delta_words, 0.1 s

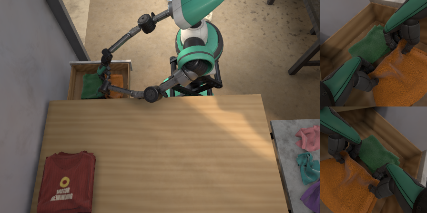R -387 1475 872, 30 95 -8, -92 26 -28, 11, tips 16 37 123, 21 62 125, 4 62 125, -13 61 121, -28 62 109. L -378 1482 747, 30 95 11, 94 -27 -20, 10, tips 16 -37 123, 21 -61 125, 4 -62 125, -12 -61 121, -28 -61 109. Base. Camera 2176, 0 92 40, 100 0 0

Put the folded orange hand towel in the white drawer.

R left 2 tipaway 0 open 13t498489502i500504501m500505501r500506500l500506500 L left 2 up 1 tipaway 0 open 11t498510501i500495500m500496500r500495500l500493500 B500500500
